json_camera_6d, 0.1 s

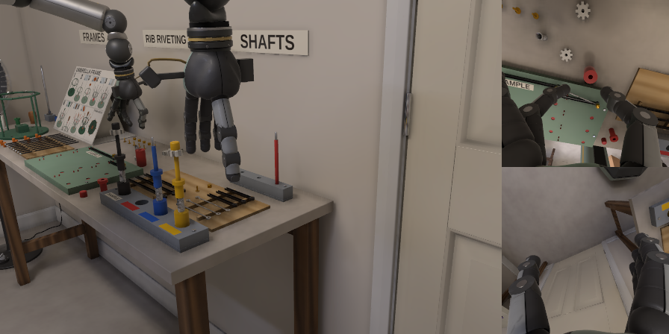R -48 -18 663, 4 95 32, -33 -29 90, 126, tips 0 -75 145, 23 74 147, 0 74 147, -23 74 147. L -372 -143 1489, 11 91 40, 78 17 -60, 42, tips 0 31 145, 23 -102 130, 0 -29 146, -23 -102 129. Base. Camera 465, -4 -95 -32
{"right": {"position": [-0.048, -0.018, 0.663], "rotation": [-0.943, 0.137, -0.304, -0.331, -0.287, 0.899], "gripper": 0.126, "thumb": [0.000, -0.075, 0.145], "index": [0.023, 0.074, 0.147], "middle": [0.000, 0.074, 0.147], "ring": [-0.023, 0.074, 0.147]}, "left": {"position": [-0.372, -0.143, 1.489], "rotation": [0.613, -0.381, 0.692, 0.783, 0.172, -0.598], "gripper": 0.042, "thumb": [0.000, 0.031, 0.145], "index": [0.023, -0.102, 0.130], "middle": [0.000, -0.029, 0.146], "ring": [-0.023, -0.102, 0.129]}, "base": [0.000, 0.000, 0.000]}

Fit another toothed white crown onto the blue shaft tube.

{"right": {"position": [-0.048, -0.018, 0.663], "rotation": [-0.943, 0.137, -0.304, -0.331, -0.288, 0.898], "gripper": 0.126, "thumb": [0.000, -0.075, 0.145], "index": [0.023, 0.074, 0.147], "middle": [0.000, 0.074, 0.147], "ring": [-0.023, 0.074, 0.147]}, "left": {"position": [-0.383, -0.121, 1.534], "rotation": [0.573, -0.381, 0.726, 0.814, 0.161, -0.558], "gripper": 0.042, "thumb": [0.000, 0.031, 0.145], "index": [0.023, -0.102, 0.129], "middle": [0.000, -0.029, 0.146], "ring": [-0.023, -0.102, 0.129]}, "base": [0.000, 0.000, 0.000]}
